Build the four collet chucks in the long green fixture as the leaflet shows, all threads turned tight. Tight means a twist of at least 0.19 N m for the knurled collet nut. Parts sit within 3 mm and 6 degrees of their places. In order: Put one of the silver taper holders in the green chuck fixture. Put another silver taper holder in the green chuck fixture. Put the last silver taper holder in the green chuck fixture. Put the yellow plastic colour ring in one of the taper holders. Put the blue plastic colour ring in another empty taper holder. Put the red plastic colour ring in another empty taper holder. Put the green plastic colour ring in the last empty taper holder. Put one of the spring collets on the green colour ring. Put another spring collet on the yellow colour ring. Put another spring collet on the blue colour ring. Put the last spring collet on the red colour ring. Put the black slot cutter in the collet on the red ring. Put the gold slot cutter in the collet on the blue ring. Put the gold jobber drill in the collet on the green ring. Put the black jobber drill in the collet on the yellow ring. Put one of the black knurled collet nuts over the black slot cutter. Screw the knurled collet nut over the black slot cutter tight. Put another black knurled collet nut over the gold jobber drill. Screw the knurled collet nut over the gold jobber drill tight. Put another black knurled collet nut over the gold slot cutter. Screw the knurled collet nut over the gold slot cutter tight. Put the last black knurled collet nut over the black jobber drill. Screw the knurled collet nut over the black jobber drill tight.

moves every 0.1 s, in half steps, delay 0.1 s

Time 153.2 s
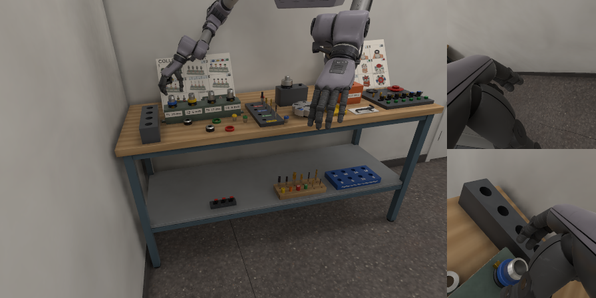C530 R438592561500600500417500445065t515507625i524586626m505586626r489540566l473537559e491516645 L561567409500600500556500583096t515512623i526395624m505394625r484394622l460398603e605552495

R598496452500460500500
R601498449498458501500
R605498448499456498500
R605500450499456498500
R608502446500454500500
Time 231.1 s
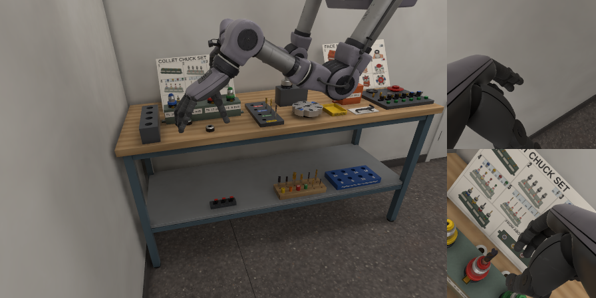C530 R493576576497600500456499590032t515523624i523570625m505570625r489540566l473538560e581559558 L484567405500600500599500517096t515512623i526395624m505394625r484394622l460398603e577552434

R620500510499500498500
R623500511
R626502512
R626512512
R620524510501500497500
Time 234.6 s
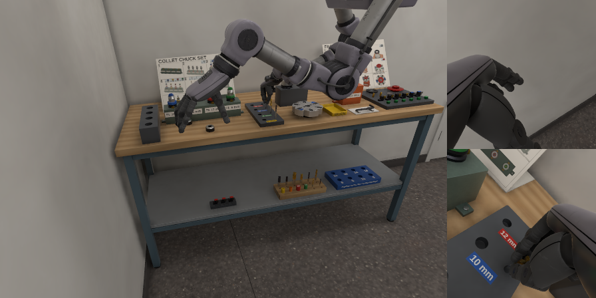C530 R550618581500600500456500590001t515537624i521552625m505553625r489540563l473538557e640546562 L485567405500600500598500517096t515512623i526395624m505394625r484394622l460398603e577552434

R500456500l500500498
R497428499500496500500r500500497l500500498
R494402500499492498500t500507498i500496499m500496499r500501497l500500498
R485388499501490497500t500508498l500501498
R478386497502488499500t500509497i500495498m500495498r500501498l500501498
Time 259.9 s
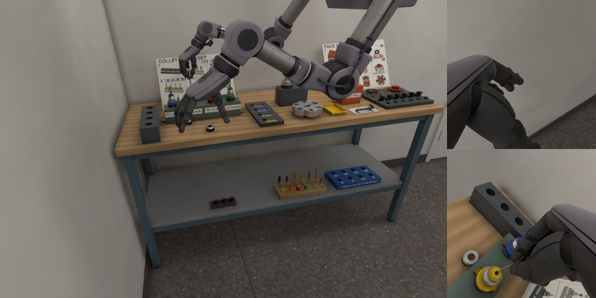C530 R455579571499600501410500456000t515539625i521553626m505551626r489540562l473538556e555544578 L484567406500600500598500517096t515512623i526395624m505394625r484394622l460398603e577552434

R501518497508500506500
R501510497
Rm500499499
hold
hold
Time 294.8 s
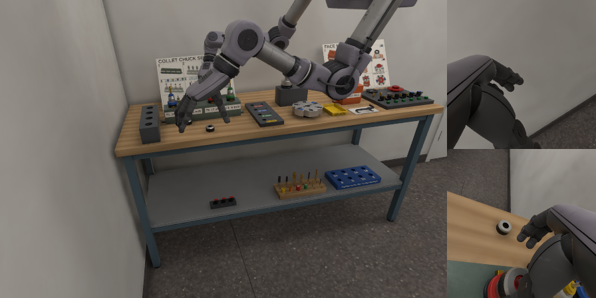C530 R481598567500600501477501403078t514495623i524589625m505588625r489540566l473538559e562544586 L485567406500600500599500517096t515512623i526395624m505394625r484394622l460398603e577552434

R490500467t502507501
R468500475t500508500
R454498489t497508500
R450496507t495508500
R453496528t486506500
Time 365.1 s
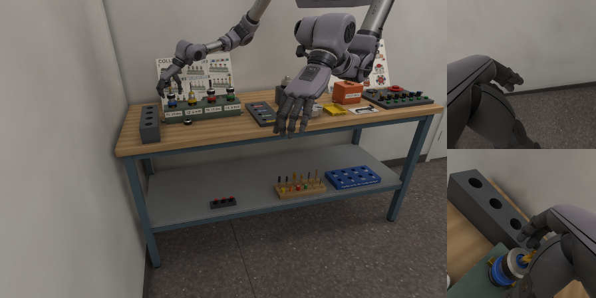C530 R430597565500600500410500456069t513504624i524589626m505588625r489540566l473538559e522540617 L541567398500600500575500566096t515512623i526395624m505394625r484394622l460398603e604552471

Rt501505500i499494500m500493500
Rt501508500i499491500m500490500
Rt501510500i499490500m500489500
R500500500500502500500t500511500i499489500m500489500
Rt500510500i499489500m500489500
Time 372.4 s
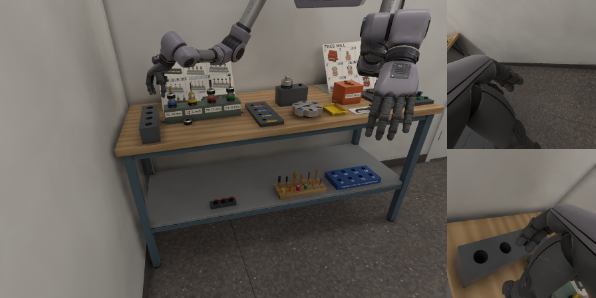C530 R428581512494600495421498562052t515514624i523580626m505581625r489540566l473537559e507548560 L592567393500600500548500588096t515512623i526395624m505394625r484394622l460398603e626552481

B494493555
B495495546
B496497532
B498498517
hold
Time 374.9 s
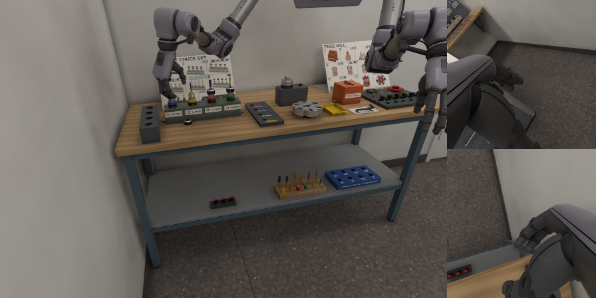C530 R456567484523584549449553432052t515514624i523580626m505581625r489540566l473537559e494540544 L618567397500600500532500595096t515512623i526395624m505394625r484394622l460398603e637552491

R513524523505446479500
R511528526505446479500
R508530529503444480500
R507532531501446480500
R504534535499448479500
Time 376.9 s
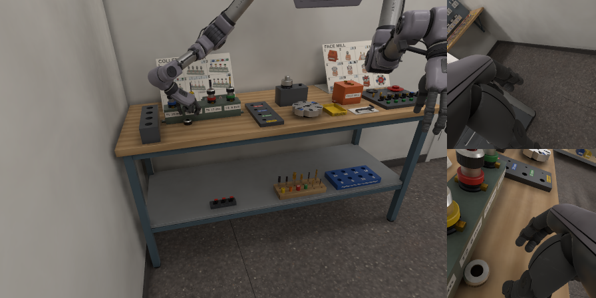C530 R452615545494597525600504507052t515514624i523580626m505581625r489540566l473537559e488536571 L618567397500600500532500595096t515512623i526395624m505394625r484394622l460398603e637552491

R484528550493478492500
R488522536496484495500
R493514517
R498506505500496500500
hold
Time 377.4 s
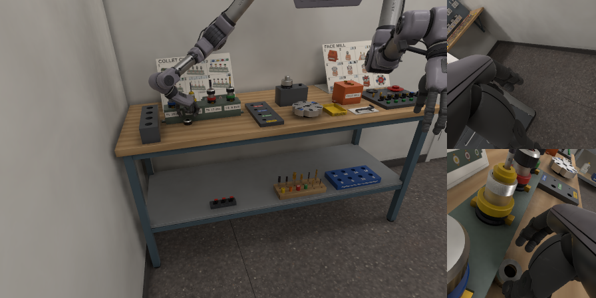C530 R449620553496598520598500519052t515514624i523580626m505581625r489540566l473537559e488536570 L618567397500600500532500595096t515512623i526395624m505394625r484394622l460398603e637552491

hold
Rm500499500
R500504500
R498510501
R498512501501502502500
R498510501
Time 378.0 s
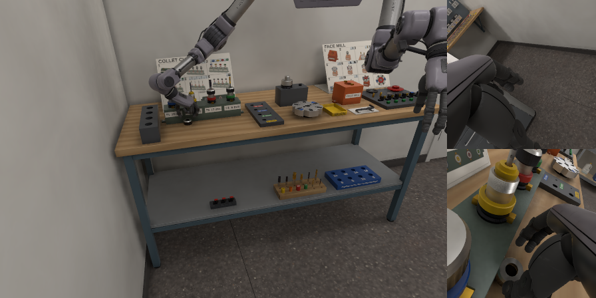C530 R449622553496598520598500520052t515514624i523580626m505580625r489540566l473537559e488537568 L618567397500600500532500595096t515512623i526395624m505394625r484394622l460398603e637552491

R496510501
R498510501
R500510500
R500512500
R500512500
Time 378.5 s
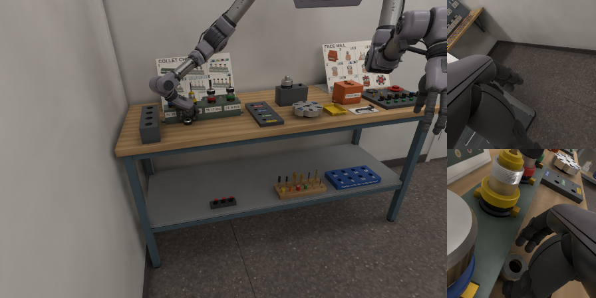C530 R448625554496598521598500519052t515514624i523580626m505580625r489540566l473537559e489538563 L618567397500600500532500595096t515512623i526395624m505394625r484394622l460398603e637552491

R498510501
R498510501
R500510500
R500508500
hold
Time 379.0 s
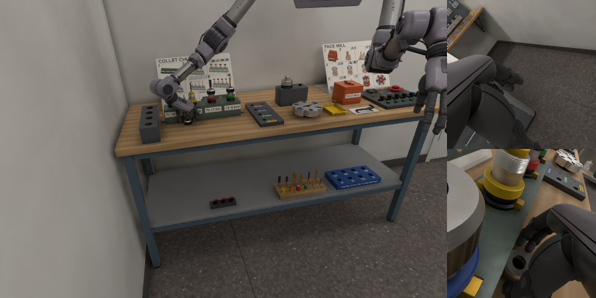C530 R448627553496598521598500519052t515514624i523580626m505580625r489540566l473537559e489538559 L618567397500600500532500595096t515512623i526395624m505394625r484394622l460398603e637552491

hold
hold
hold
Rt500503500i500497500m500497500
Rt500505500i500495500m500495500
Ri500495500
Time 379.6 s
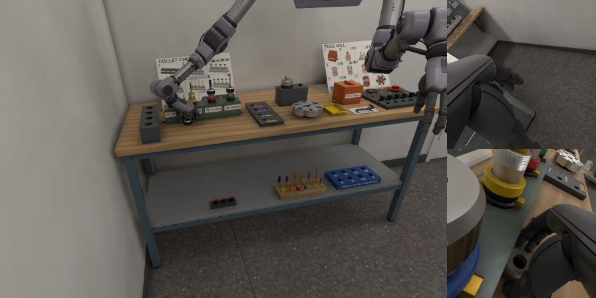C530 R448628554496598521598500519049t515515624i523579626m505578625r489540566l473537559e489538558 L618567397500600500532500595096t515512623i526395624m505394625r484394622l460398603e637552491

Rt500505500i499495500m500495500
Rt500504500i499494500m500495500
Rt500504500i499494500m500495500
Rt499500500i500499500m500500501
Rt500508499i500497499m500498499r500500499l500500499
Rt501516497i499493498m500494498r500500497l500500497
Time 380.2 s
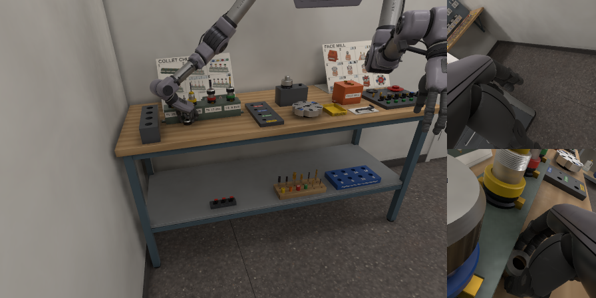C530 R448628554496598521598500519038t515519625i523572626m505573626r489540566l473537559e489538558 L618567397500600500532500595096t515512623i526395624m505394625r484394622l460398603e637552491

Rt502521495i499490498m500491497
Ri499490498r500500497l500500497
Rt502520495i499488498m500489497r500500497l500500498
Rl500500498
Rr500500497l500500498
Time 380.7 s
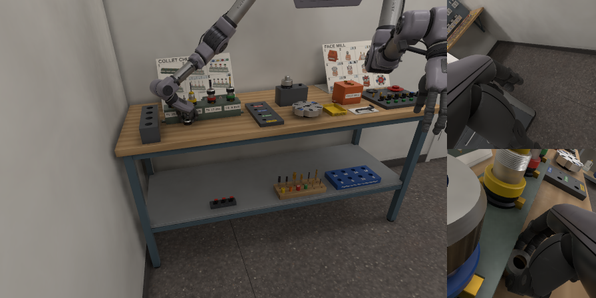C530 R448628554496598521598500519035t515522624i523571626m505572625r489540561l473537555e489538558 L618567397500600500532500595096t515512623i526395624m505394625r484394622l460398603e637552491

R499494498
R499468498500506500500i499489497m500490497r500501497l500501498
R498436501500514500500
R496408501498520501500
R498392494497524499500r500501498l500501499
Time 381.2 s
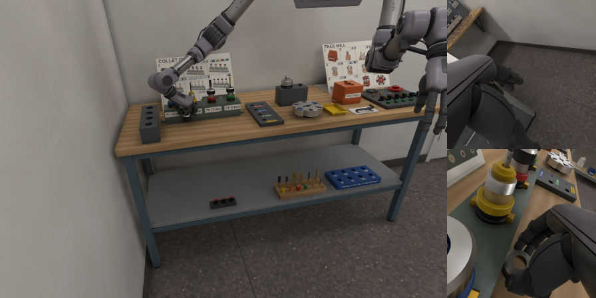C530 R448615553496598521599502510035t515521624i523571625m505572625r488541558l473538552e485533575 L618567397500600500532500595096t515512623i526395624m505394625r484394622l460398603e637552491

R500382487499528498500
R501378478499530498500
R503382467499530496500r500501499l500501499
R505382454499530496500
R507394436499530496500
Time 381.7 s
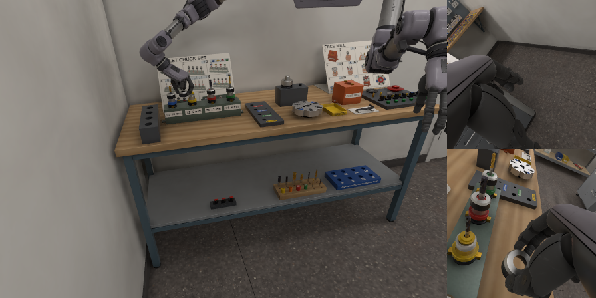C530 R448587548501598521599502487035t515521624i523571625m505572625r488543556l472540551e472505589 L618567397500600500532500595096t515512623i526395624m505394625r484394622l460398603e637552491

R509412418499530496500
R511444407499530498500
R510470397499528498500
R511488388497528499500
R511496377498530501500
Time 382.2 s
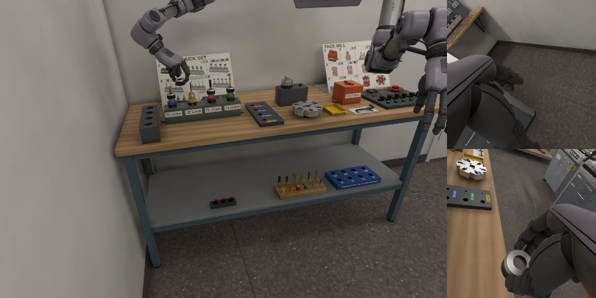C530 R451570523508598520592500460035t515521624i523571625m505572625r488543555l472540551e467498584 L618567397500600500532500595096t515512623i526395624m505394625r484394622l460398603e637552491

R511500377500530500500
R511500377500528500500
R511500377500528500500
R510502386498528501500
R510506399498524501500
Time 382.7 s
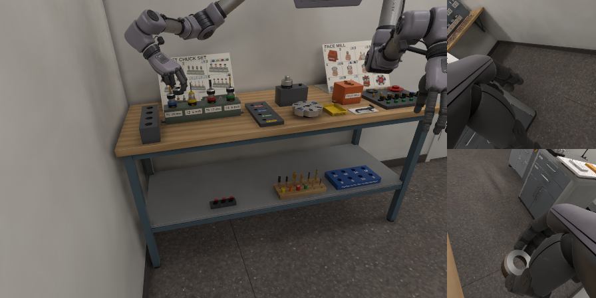C530 R454570487514598516576500435035t515521624i523571625m505572625r488543555l472540551e478525554 L618567397500600500532500595096t515512623i526395624m505394625r484394622l460398603e637552491

R507508419501520502500
R506512439501516502500
R503516456499512503500
R502512476
hold
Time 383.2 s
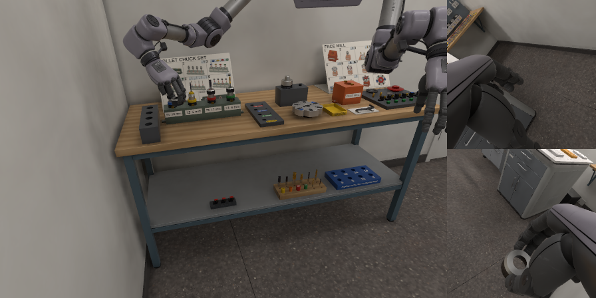C530 R456573472516598515567500426035t515521624i523571625m505572625r488543555l472540551e483528541 L618567397500600500532500595096t515512623i526395624m505394625r484394622l460398603e637552491

hold
hold
hold
hold
B498500498
B490498493
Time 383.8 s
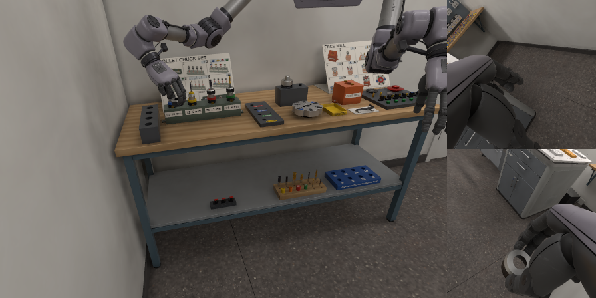C530 R456573472515598514567501426035t515521624i523571625m505572625r488543555l472540551e483529540 L618567397500600500532500595096t515512623i526395624m505394625r484394622l460398603e637552491

B477495484
Rt503521495 B464492475
B453490468
B446490463
B442489460
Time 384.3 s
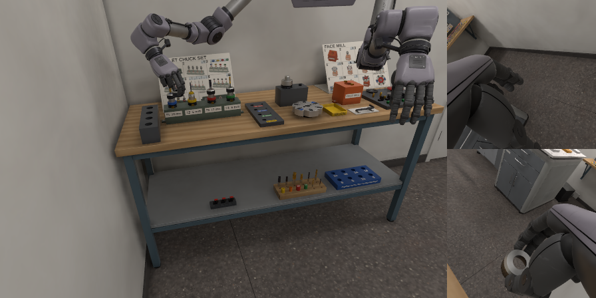C530 R452573502516598513560501420035t515521624i523571625m505571625r488543555l472540551e485529564 L607567414500600500540500592096t515512623i526395624m505394625r484394622l460398603e634552504

B440489459
B441489460
B448490464
B456491469
B466493476
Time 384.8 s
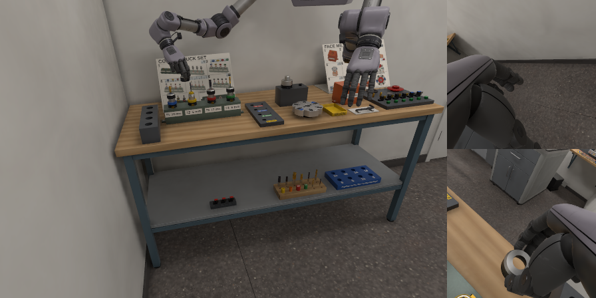C530 R452573560518598510547500412035t516521624i523571625m505571625r488543555l472540551e495529620 L591567449500600500554500584096t515512623i526395624m505394625r484394622l460398603e633552535

B478495485
B492498494
hold
hold
R500500500
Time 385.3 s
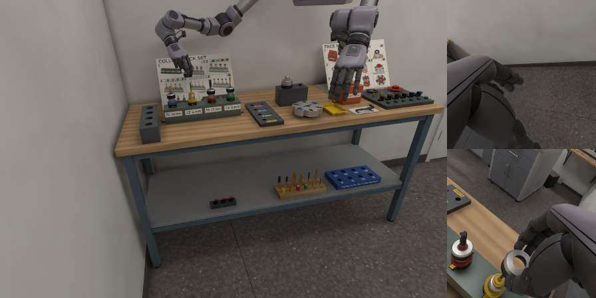C530 R453573570518598510544500410035t516521624i523571625m505571625r488543555l472540551e498529629 L589567454500600500556500583096t515512623i526395624m505394625r484394622l460398603e633552540

hold
hold
hold
R503510503
R506520504
R505524502
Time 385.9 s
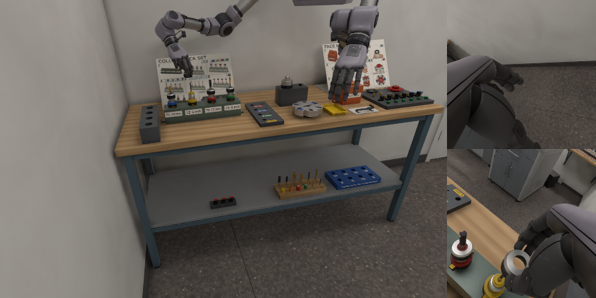C530 R453574570518598510545501410035t516521624i523571625m505571625r488543555l472540551e498529629 L589567454500600500556500583096t515512623i526395624m505394625r484394622l460398603e633552540

R500522500
R498512501
hold
hold
R504512499501500497500
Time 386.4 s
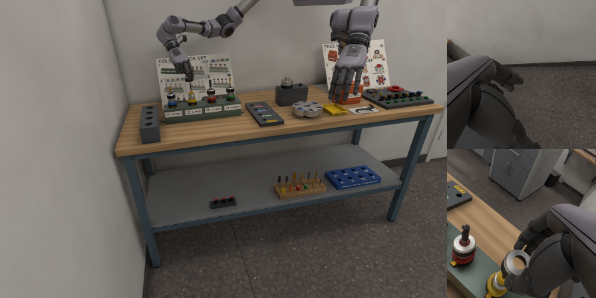C530 R454578571518598510545501410035t516521624i523571625m505571625r488543555l472540551e499530628 L589567454500600500556500583096t515512623i526395624m505394625r484394622l460398603e633552540

R506524498
R504534499499500498500
R500540500
R500540500
R499536498
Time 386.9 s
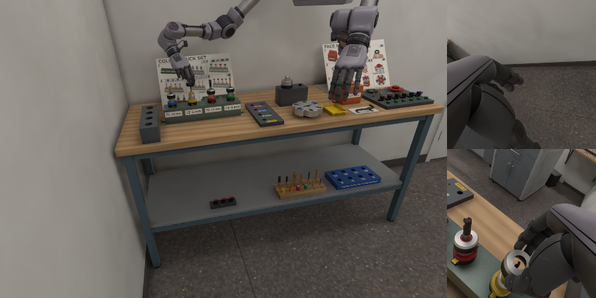C530 R454586571520597510544500410035t516521624i523571625m505571625r488543555l472540551e500531625 L589567454500600500556500583096t515512623i526395624m505394625r484394622l460398603e633552540

R498528501
R500520500t501521495m500490496
R502512499
hold
hold
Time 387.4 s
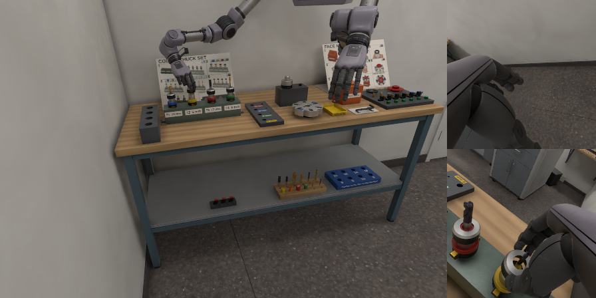C530 R455593571520597510544500410035t515521624i523571625m505571625r488543555l472540551e501532622 L589567454500600500557500583096t515512623i526395624m505394625r484394622l460398603e633552540

hold
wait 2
R498502501
R498506501
R499508498
R499510498
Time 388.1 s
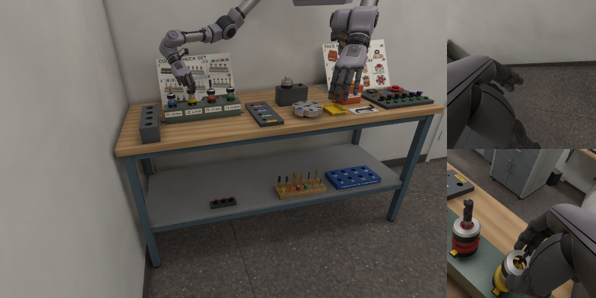C530 R454593571520597510544500410035t515521624i523571625m505571625r488543555l472540551e501532622 L589567454500600500556500583096t515512623i526395624m505394625r484394622l460398603e633552540

R497510499
R498510501
R498506501
hold
hold
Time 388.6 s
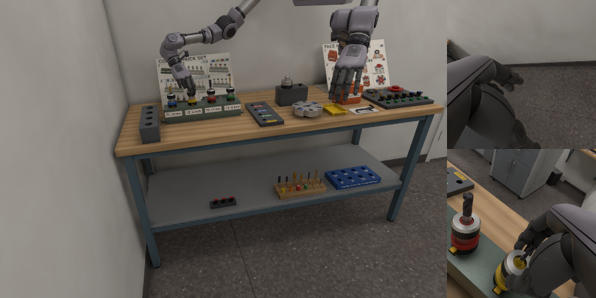C530 R454596570520597510544500410035t515521624i523571625m505571625r488543555l472540551e501531620 L589567454500600500556500583096t515512623i526395624m505394625r484394622l460398603e633552540

hold
R500502500t501511498i500495499m500495499
Rt500499500i500499500m500499500
Ri500501500m500501500
hold
Rt499500500i500501500m500501500
R499500503499500503500t500499500i500501500m500501500
R499498504495500515500t500495500i500505500m500505500r500500501
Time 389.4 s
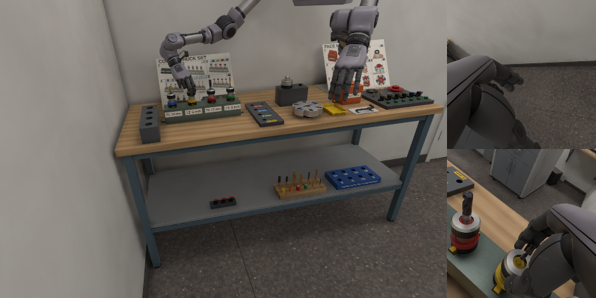C530 R454596570520598510544500410039t515519625i523573626m505574625r488543555l472540551e501531620 L589567454500600500556500583096t515512623i526395624m505394625r484394622l460398603e633552540

R504498505490500525500t500492500i501509500m500509500r500498505l500499504
R506500506486500526500i501511499m500508500r500497506
R506502504487500522500i500505500m500504500r500497507l500499504
R503500501r500499506l500499504
R502500499497500503500i500498500l500499504
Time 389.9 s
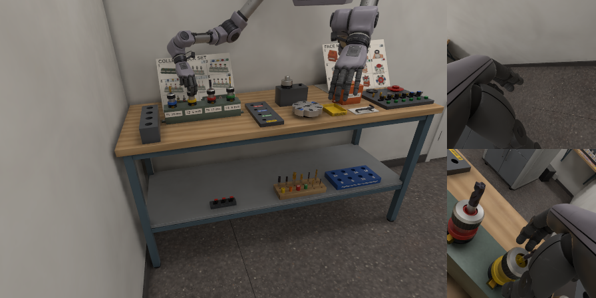C530 R454596571500600501544501410057t515512625i524584625m505582625r489539564l473539556e506538636 L589567455500600500557500583096t515512623i526395624m505394625r484394622l460398603e633552540

R499500498
Rl500499502
Rt500502500i500498500m500498500r500500501
Rt500505500i500495500m500495500
Rt500508500i499492500m500492500
Rt500510500i499490500m500490500
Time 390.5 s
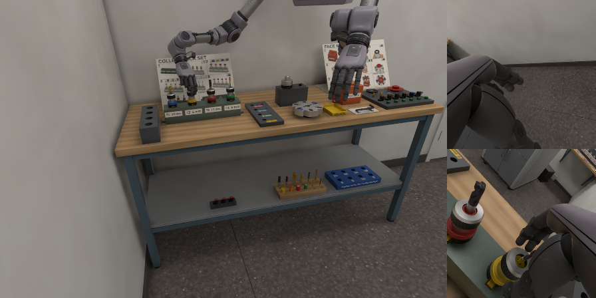C530 R454596571499600500545500410052t515513625i524580625m505580625r489540566l473537559e507538636 L589567454500600500556500583096t515512623i526395624m505394625r484394622l460398603e633552540

R500500500500502500500t500511500i499489500m500489500
Rt500511500i500501500m500501500
R499500503502508499500t501503499i500499499m500499499r500500499
R499502503502546499500t502510497i500495498m500495497r500500497l500500498
R500502500500586500500t502515495i499488498m500488496
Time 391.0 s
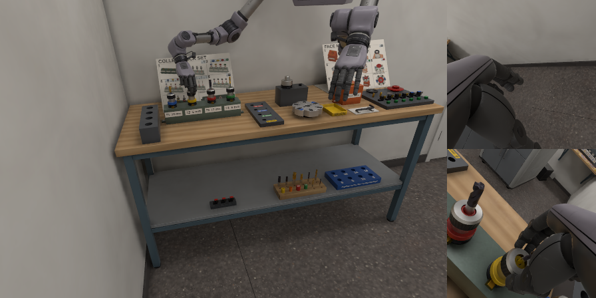C530 R454596571500600501537501407037t515522625i523575625m505575626r489540566l473537559e508539640 L589567454500600500557500583096t515512623i526395624m505394625r484394622l460398603e633552540

R503500503498604501500t502516496r500500497l500500497
R503500501499608503500t502517496i499488498m500489497r500500497
R502500499499610503500r500500497l500500498
R502500499499612503500r500500497l500500498
R500500500499610503500r500501497l500500498
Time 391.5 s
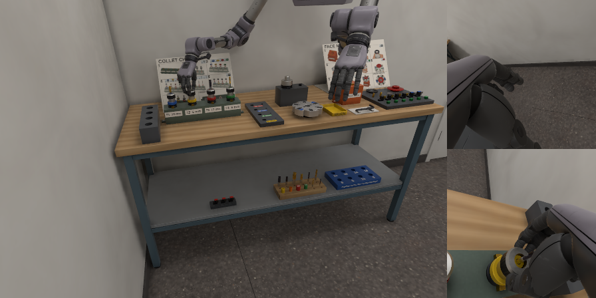C530 R454596571500600501452501412035t515523624i523573625m505573625r489540561l473537556e521546651 L589567454500600500556500583096t515512623i526395624m505394625r484394622l460398603e633552540

R500500500501604502500
R502500499501566502500m500490498r500501498l500501498
hold
hold
Rm500490497r500501499l500501498
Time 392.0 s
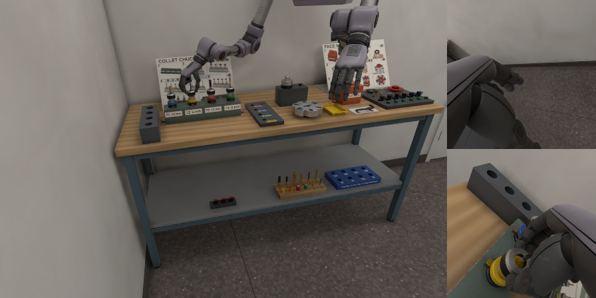C530 R455596571500600500407499463035t515523624i523573625m505573625r488541557l473538553e534554639 L589567454500600500556500583096t515512623i526395624m505394625r484394622l460398603e633552540

R500500500
Rt501513497i499492499m500492498
Rt500505499i500497499m500497499l500500501
R499500503500496500500t500499500i500501500m500501500r500499501
R499500503500466500500l500499501
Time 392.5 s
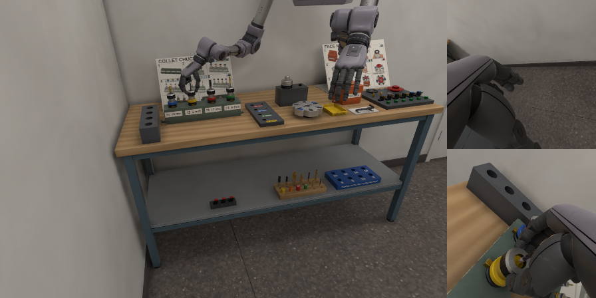C530 R455596571499600500407499463036t515522624i523573625m505573625r488542557l473539552e534555639 L589567454500600500556500583096t515512623i526395624m505394625r484394622l460398603e633552540

R501500502502434499500i500501500m500501500
R501498502501420497500t500499500i500501500m500501500
R500498500499414498500t500497500i500502500m500503500
R500498500497414499500t500493500i501506500m500507500r500500502l500500502
R500498500497420499500t500490500i501509500m500509500r500499505l500500504
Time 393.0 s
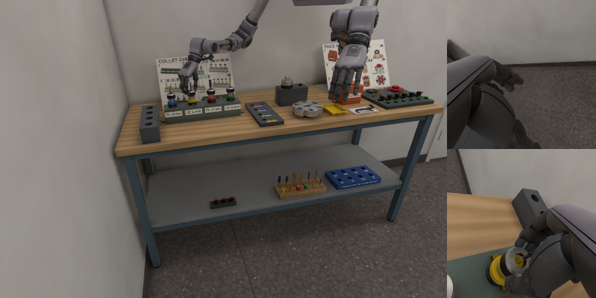C530 R455596571500600501449501414042t515519624i523577625m505576626r488541558l473538552e524548649 L589567454500600500557500582096t515512623i526395624m505394625r484394622l460398603e633552540

R499498498497452499500t500489500i501510500m500510500r500499506l500499505
R499500496499484498500t500491500i501508500m500508500r500499505l500500504
R500506481t500494500i500504500m500504500r500500504l500500503
R499506460i500501500
R509504454
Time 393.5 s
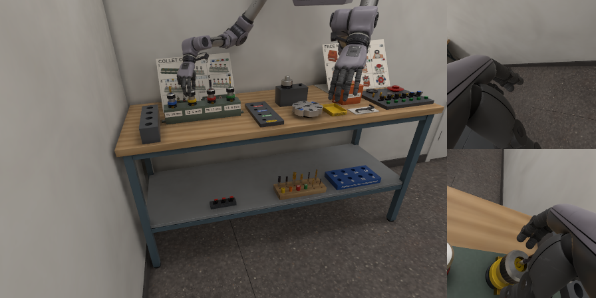C530 R454597568500600501476501403067t515506624i524589625m505588626r489540565l473538559e517544648 L589567455500600500556500583096t515512623i526395624m505394625r484394622l460398603e633552540

R519502459
R513500459
R498500458t501507501
R473498467t499509501
R454496485t497510501
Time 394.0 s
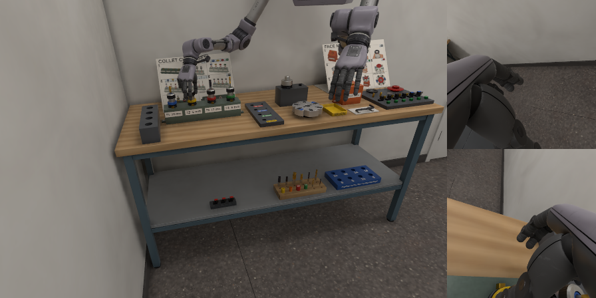C530 R456598558501600501476501403074t519499624i524588625m505588626r489540566l473538559e520548636 L589567454500600500556500583096t515512623i526395624m505394625r484394622l460398603e633552540

R448496508t493509500
R449498529t487507500
R469500543t485497499
R500504547t490489500
R529506534t495486500
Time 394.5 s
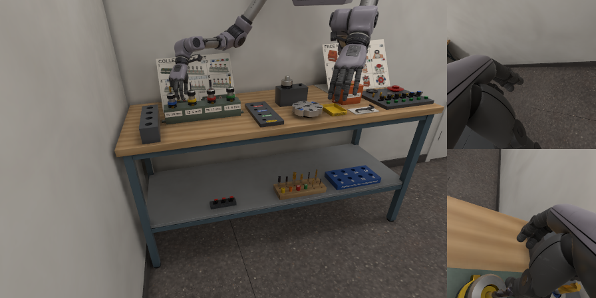C530 R446597561500600501475501403055t512518624i524588625m505588626r489540566l473538559e514544634 L589567454500600500557500582096t515512623i526395624m505394625r484394622l460398603e633552540

R545504518t500486500
R547504496t503489499
R544504476t506495500
R524500462t509501501
R502498457t510505501
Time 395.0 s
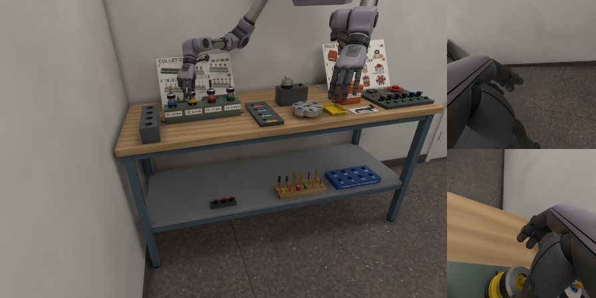C530 R456598562500600501476501403077t508496623i524588625m505588626r489540566l473538559e519547641 L589567455500600500557500582096t515512623i526395624m505394625r484394622l460398603e633552540

R475498464t507509501
R458498479t501511500
R464498494t497510500
Rt490509500
Rt487504500
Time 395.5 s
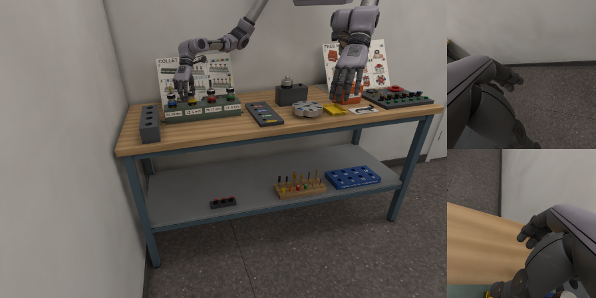C530 R452598555501600500475501403065t527509624i524588625m505588626r489540566l473538559e517546631 L589567454500600500556500583096t515512623i526395624m505394625r484394622l460398603e633552540

Rt487498500
Rt490495500
Rt492492500
R494502508t494489500
R483502519t495488500
